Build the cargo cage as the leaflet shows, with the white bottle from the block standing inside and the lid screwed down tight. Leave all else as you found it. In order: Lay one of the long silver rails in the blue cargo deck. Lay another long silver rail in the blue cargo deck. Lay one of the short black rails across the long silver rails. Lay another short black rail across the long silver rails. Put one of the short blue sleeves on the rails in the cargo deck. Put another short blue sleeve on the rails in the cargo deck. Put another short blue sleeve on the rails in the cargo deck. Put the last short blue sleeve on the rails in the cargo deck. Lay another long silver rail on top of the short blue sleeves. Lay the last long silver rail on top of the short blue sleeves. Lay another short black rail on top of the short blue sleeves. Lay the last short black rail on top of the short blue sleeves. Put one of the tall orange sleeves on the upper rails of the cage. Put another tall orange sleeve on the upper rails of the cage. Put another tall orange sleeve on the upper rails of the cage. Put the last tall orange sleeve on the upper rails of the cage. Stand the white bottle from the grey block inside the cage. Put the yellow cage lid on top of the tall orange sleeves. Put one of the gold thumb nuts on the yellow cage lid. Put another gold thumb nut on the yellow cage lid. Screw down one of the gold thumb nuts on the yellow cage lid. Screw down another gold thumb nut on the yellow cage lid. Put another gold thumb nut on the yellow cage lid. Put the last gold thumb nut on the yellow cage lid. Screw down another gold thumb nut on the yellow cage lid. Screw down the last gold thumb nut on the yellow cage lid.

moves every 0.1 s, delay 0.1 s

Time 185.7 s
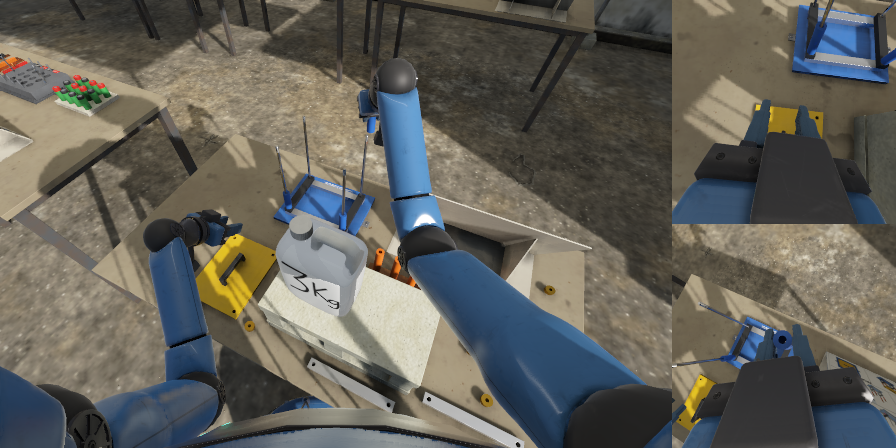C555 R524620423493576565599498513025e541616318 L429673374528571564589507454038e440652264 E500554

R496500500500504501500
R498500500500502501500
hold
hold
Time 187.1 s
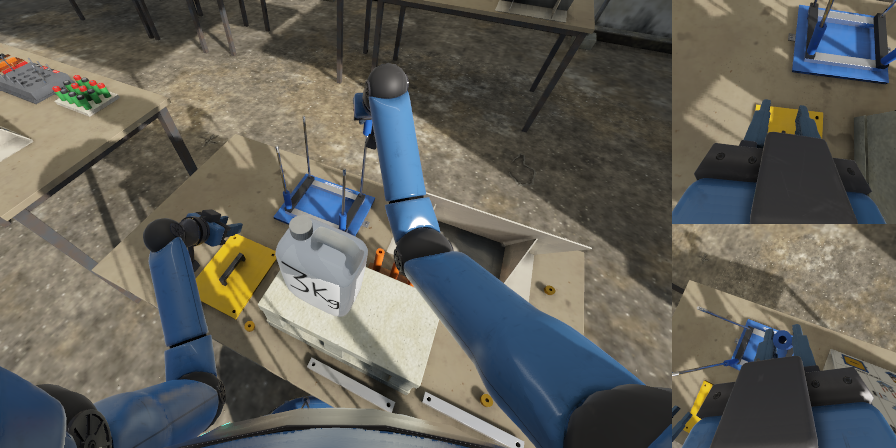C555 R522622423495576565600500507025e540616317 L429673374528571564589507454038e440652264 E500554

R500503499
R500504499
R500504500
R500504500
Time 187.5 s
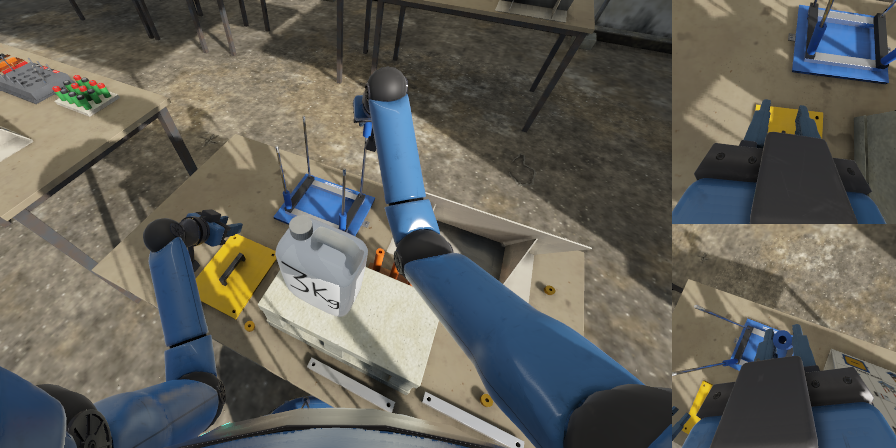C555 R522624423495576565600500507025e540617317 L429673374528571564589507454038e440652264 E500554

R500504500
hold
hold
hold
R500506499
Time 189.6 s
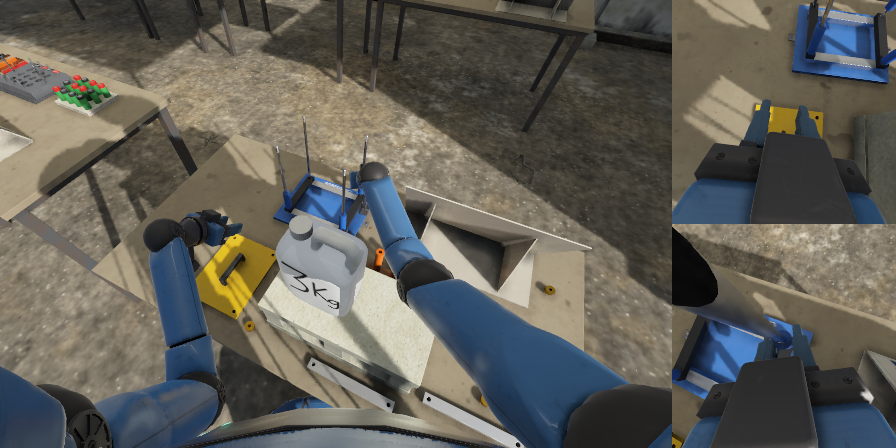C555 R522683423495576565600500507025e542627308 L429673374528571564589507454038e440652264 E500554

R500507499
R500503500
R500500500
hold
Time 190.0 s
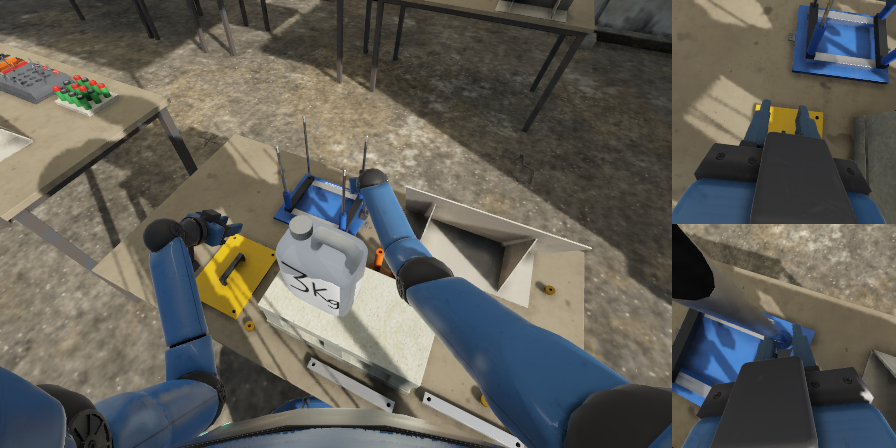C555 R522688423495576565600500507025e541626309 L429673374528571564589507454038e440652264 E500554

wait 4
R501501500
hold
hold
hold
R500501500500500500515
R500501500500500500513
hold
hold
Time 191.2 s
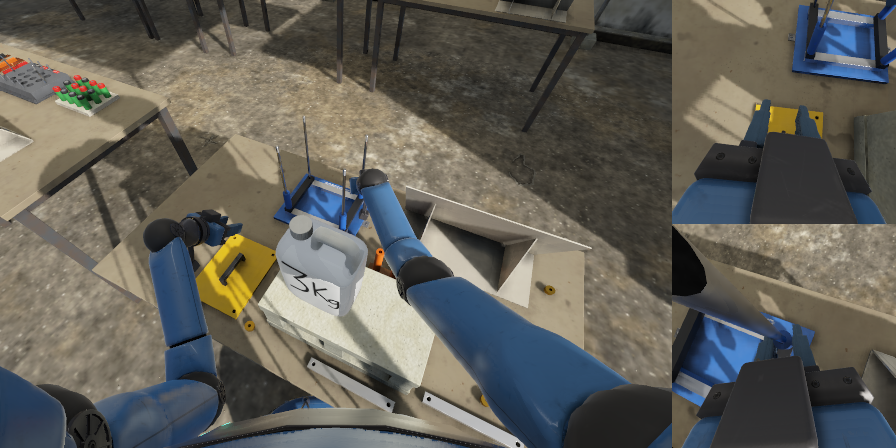C555 R522688423495576565600500507025e542627309 L429673374528571564589507454038e440652264 E500554

hold
R500500500
R500495497
R501486492
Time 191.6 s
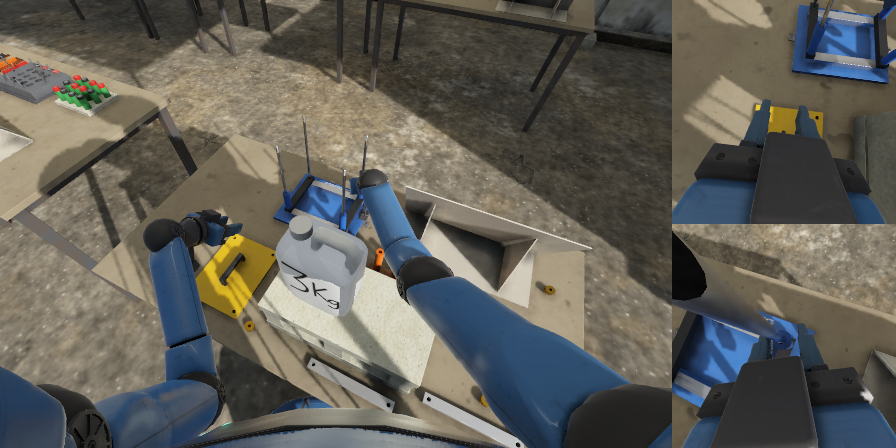C555 R522688423495576565600500507038e541627309 L429673374528571564589507454038e440652264 E500554

R501478488
R502472486
R507468487499500497500
R514465489498499492500
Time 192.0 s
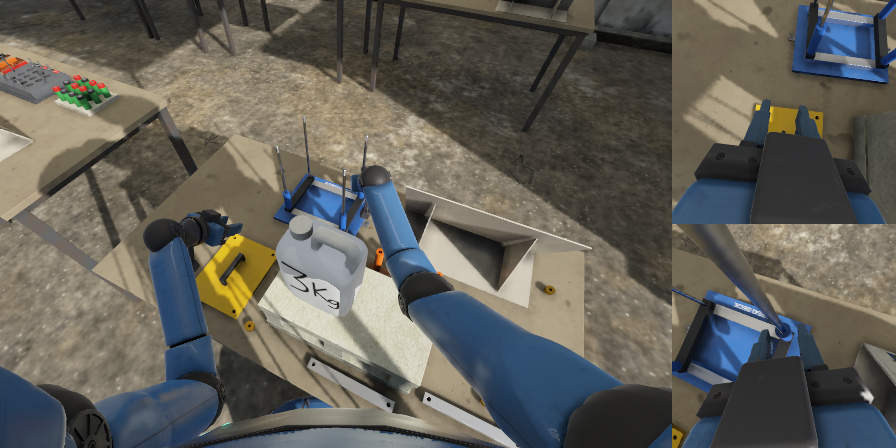C555 R523679419495576565600500508038e543633302 L429673374528571564588507454038e440652264 E500554

R521465491497498488500
R528465491496498484500
R533465489494499483500
R535464486493500484500
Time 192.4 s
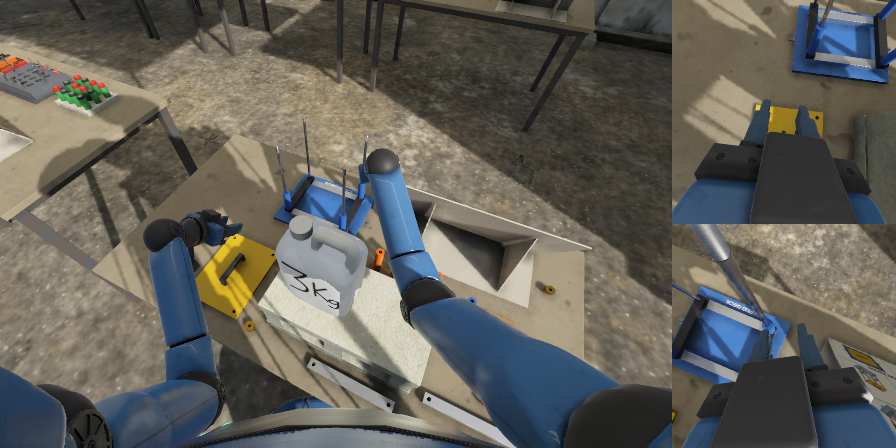C555 R531664414507578562598483510038e544634301 L429673374528571564588507454038e440652264 E500554

R536464482493501485500
R535464478492502486500
R534466474491502488500
R532467471491503490500
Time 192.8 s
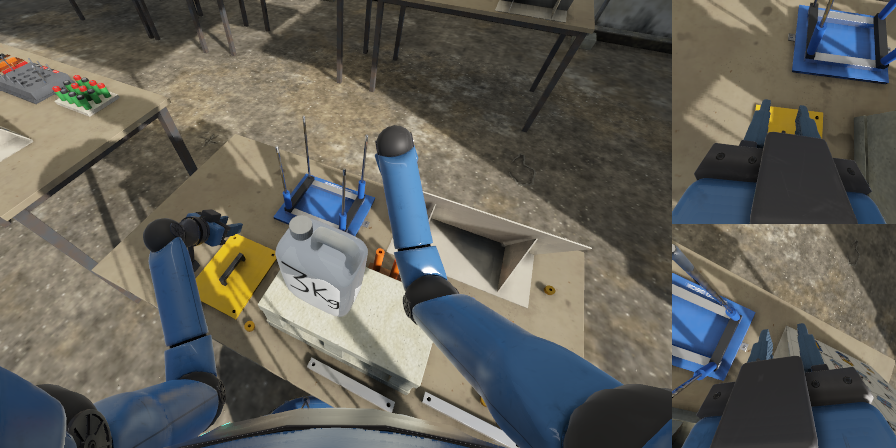C555 R546649406525581553592464513038e545633302 L429673374528571564588507454038e440652264 E500554

R531470468491504492500
R529472465492503494500
R529472465495502497500
R530471468500500499500
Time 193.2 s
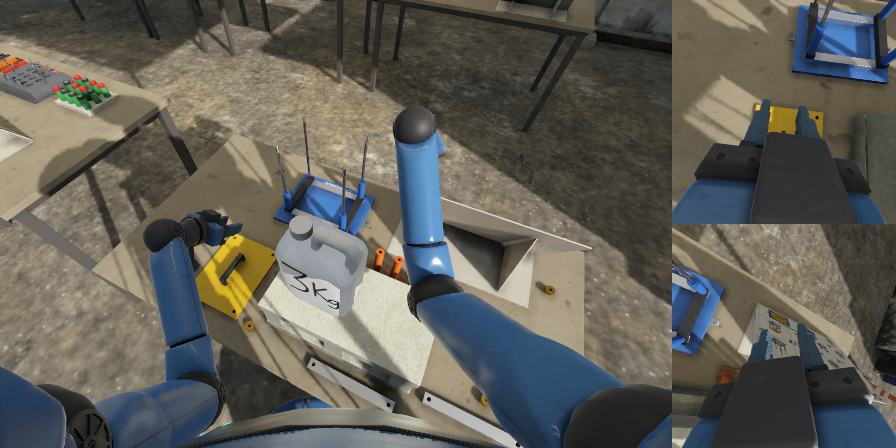C555 R559635392536583542588455515038e547633303 L429673374528571564588507454038e440652264 E500554

R531474469504496501500
R533480469508493503500
R534489468509491504500
R533498466506489505500
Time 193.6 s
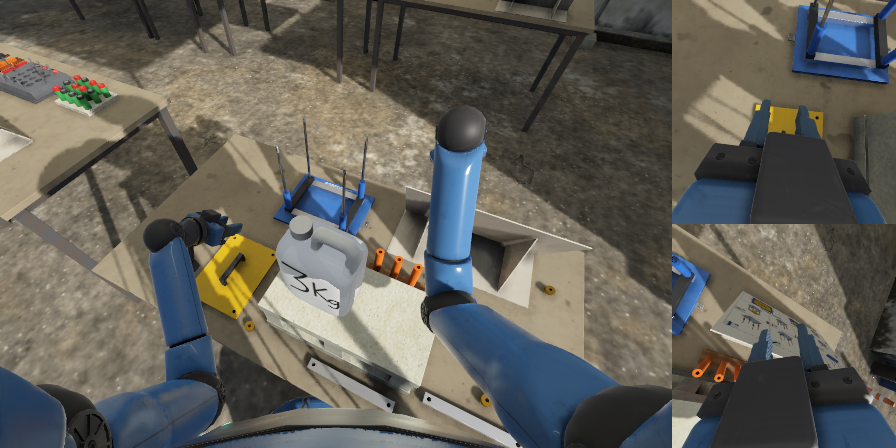C555 R571625380533582547588455517038e555638297 L429673374528571564588507454038e440652264 E500554

R532506464503489503500
R532511464501490501500
R532514464499491500500
R531516463498492499500
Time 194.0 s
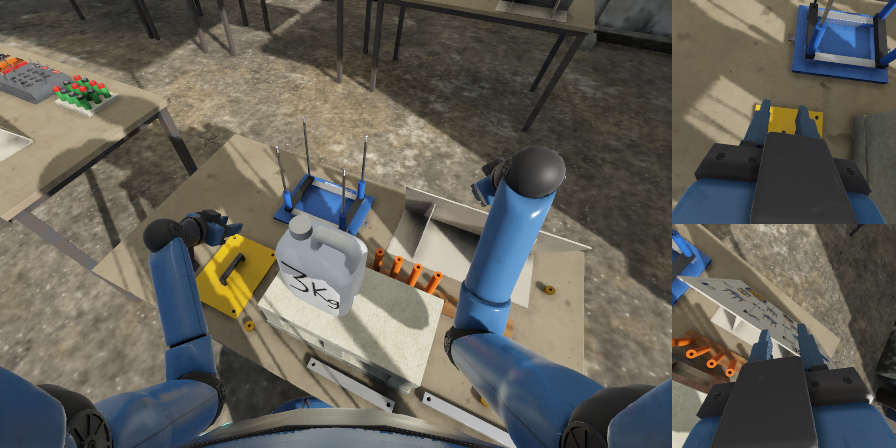C555 R587626362519579558586458529038e565645284 L429673374528571564588507454038e440652264 E500554

R527519462498493499500
R523521460497494501500
R518523459497494503500
R513526458497494504500
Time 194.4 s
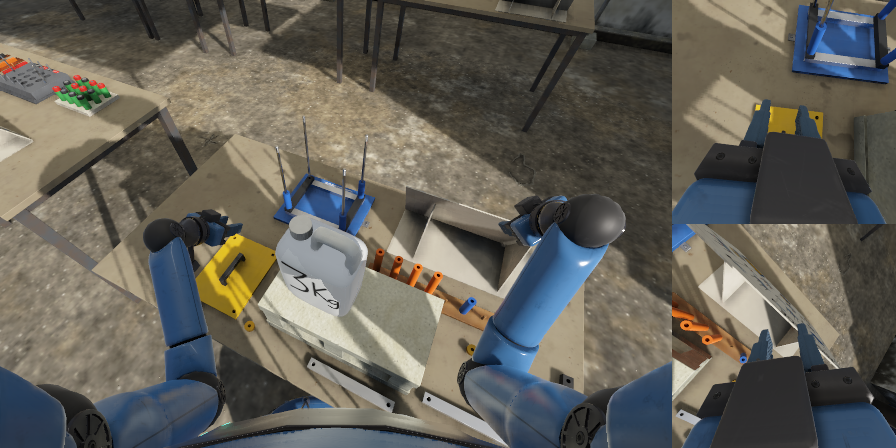C555 R599634345512581557582460540038e568650269 L429673374528571564588507454038e440652264 E500554

R506529459499493506500
R500532463502492510500
R495536470503492512500
R492539478503492514500
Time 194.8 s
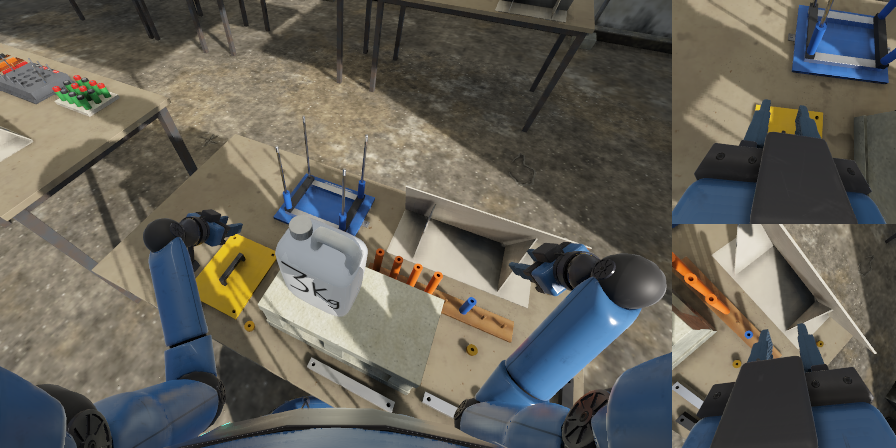C555 R602647328497582558581468549038e563654252 L429673374528571564588507454038e440652264 E500554

R491542486501491514500
R491544493499490513500
R492542497498489511500
R494537498496490509500
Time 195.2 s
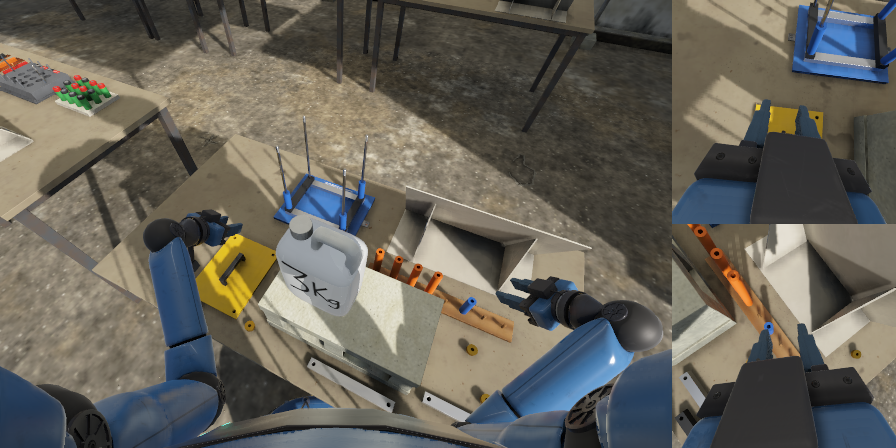C555 R598665321472577558579484560038e556654245 L429673374528571564588507454038e440652264 E500554

R495530499496491506500
R495525499497492505500
R495519499497493504500
R496515499497495503500
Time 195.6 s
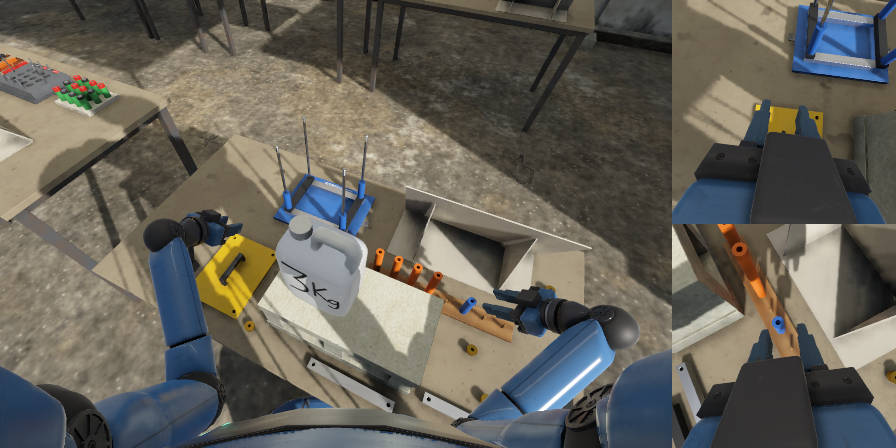C555 R596680320456575549570495571038e558654247 L429673374528571564588507454038e440652264 E500554

R497510499498497502500
R498506500499498501500
hold
R500501500
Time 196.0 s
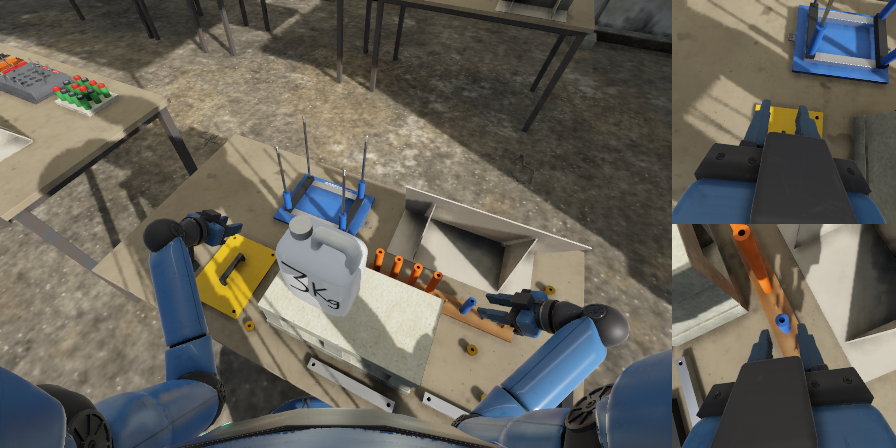C555 R594685320450575544566500575038e560654248 L429673374528571564589507454038e440652264 E500554

R500500499500500500500
hold
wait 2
R497505503
R493510506
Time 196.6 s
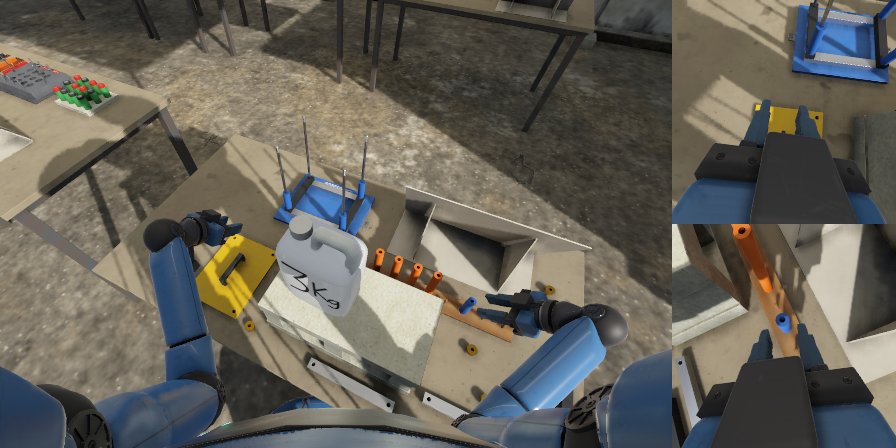C555 R594685320450575544566500575038e560654248 L429673374528571564589507454038e440652264 E500554

R490515507500499500500
R489517508
R490516508
R492514507
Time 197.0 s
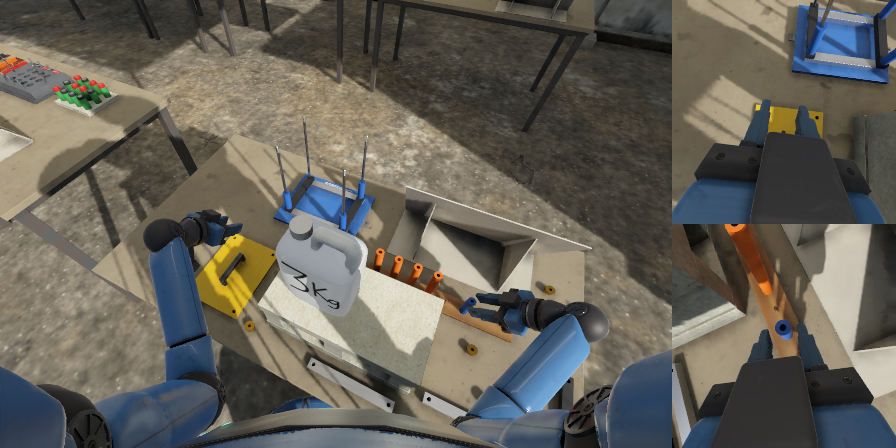C555 R591690323450575543565500576038e558654247 L429673374528571564589507454038e440652264 E500554

R495510504
R496506502
R498503501
hold
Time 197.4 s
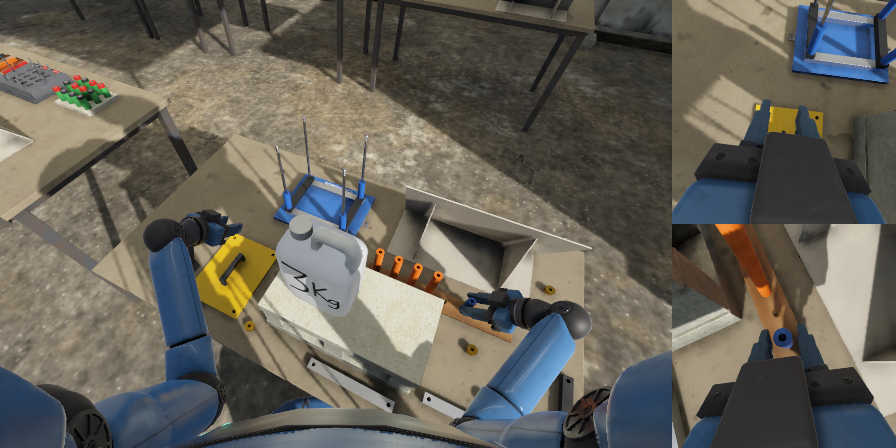C555 R587696325450575543565500576038e557654247 L429673374528571564589507454038e440652264 E500554

hold
R500499500500500500462
hold
hold
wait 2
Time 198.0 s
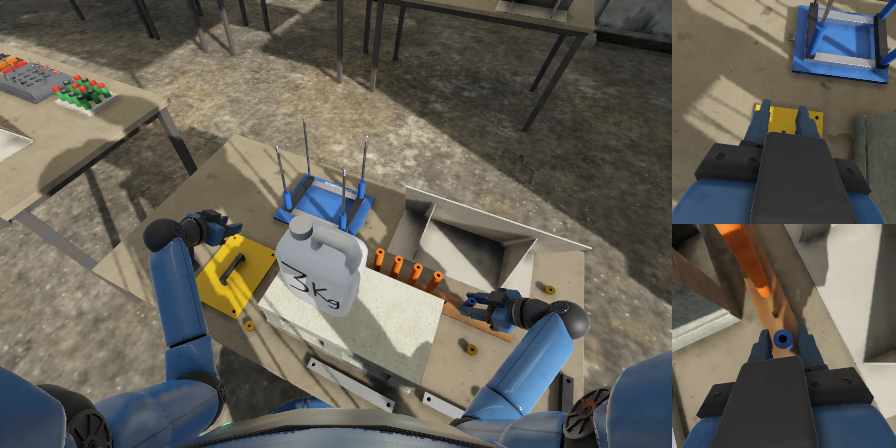C555 R587696326450575543565500576034e557654247 L429673374528571564589507454038e440652264 E500554

hold
hold
hold
R500489500
R501478500
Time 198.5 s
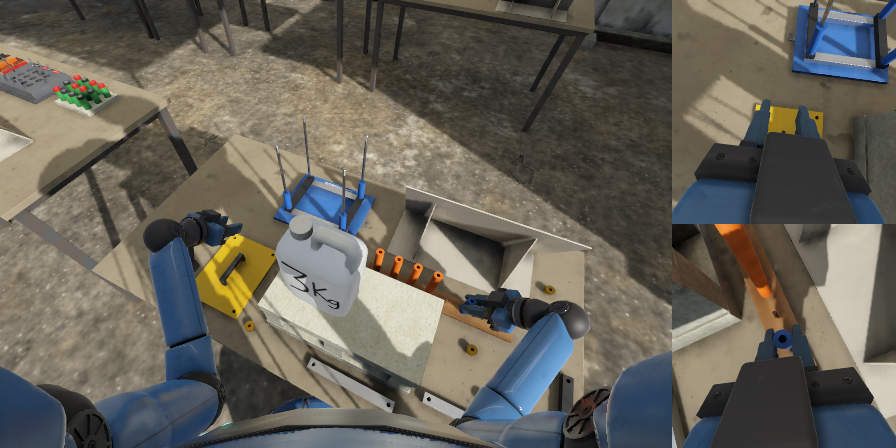C555 R587696326450575543565500576024e557654247 L429673374528571564589507454038e440652264 E500554

R500468500
R500460501
R500453505501499501500
R501449510504498502500
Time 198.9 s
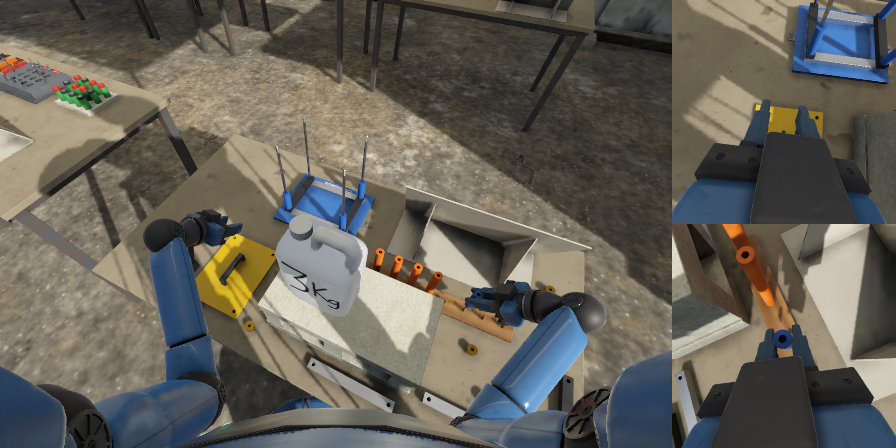C555 R587683326450575543565500576024e558654248 L429673374528571564589507454038e440652264 E500554

R503449516507498502500
R505450521509499501500
R505451523510499500500
R505450523511499499500
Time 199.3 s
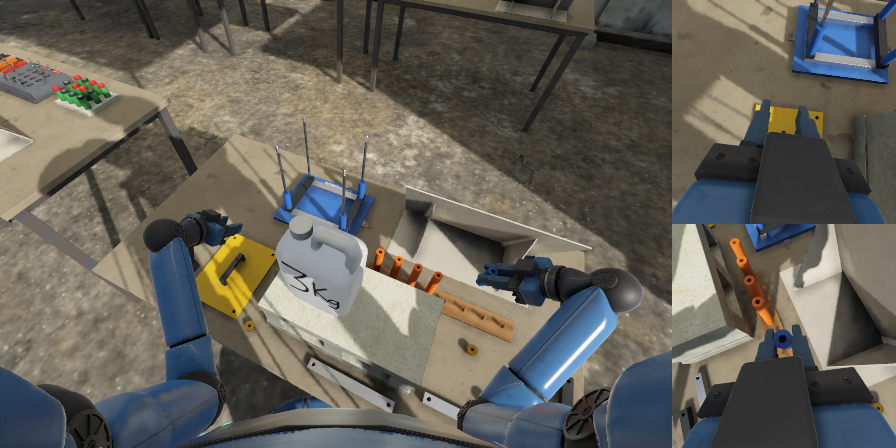C555 R589661332448570549564494577024e566653255 L429673374528571564589507454038e440652264 E500554

R505449522511499498500
R505450521510499497500
R505450520510499496500
R505450520509500495500
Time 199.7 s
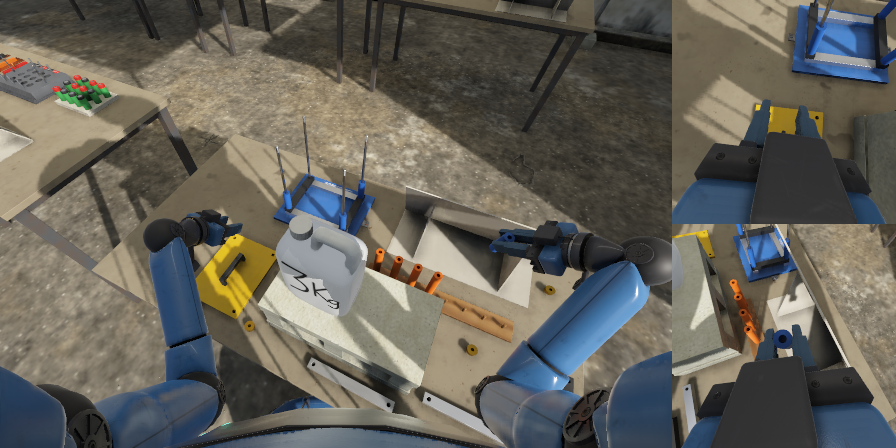C555 R591639342450564558562480576024e575650264 L429673374528571564589507454038e440652264 E500554

R505450521508501495500
R505450522507502495500
R506451522507504495500
R506451523506505495500
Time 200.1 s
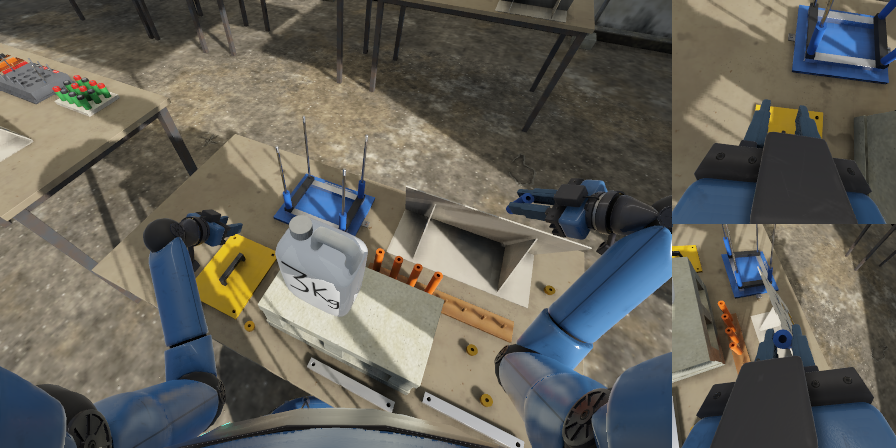C555 R593616351455560566561466572024e585643276 L429673374528571564589507454038e440652264 E500554

R506451523505506495500
R506451523505507496500
R506451523505507497500
R506451523505508497500
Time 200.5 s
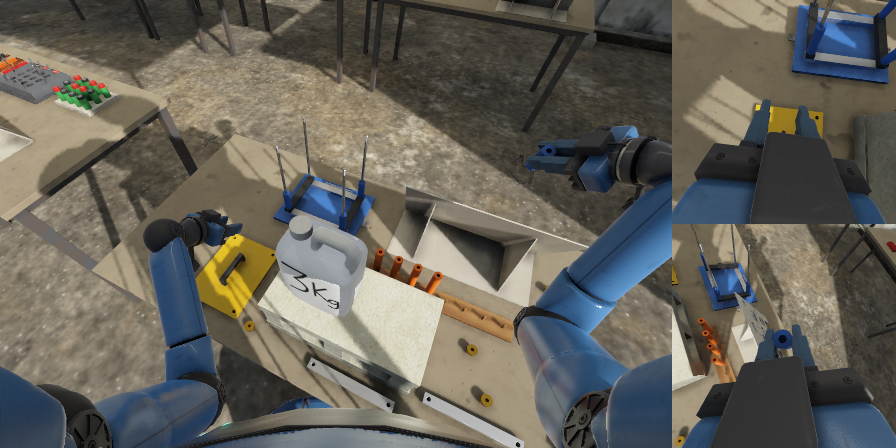C555 R596595362466557574564456563024e593632290 L429673374528571564589507454038e440652264 E500554

R506451522505509498500
R505451521505508499500
R505450521504508500500
R505450521504509501500
